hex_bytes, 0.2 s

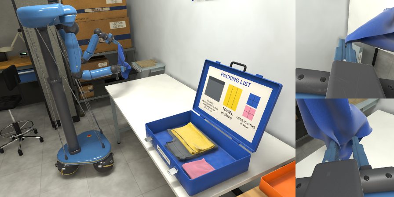R -291 606 1997, 27 27 92, 96 -9 -26, 30. L -318 368 2073, 81 57 14, -57 82 -9, 2. Base. Camera 850, -3 43 90, 100 7 0

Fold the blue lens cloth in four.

7FF7F9796800800800ADB800800800800800800F6B800800800
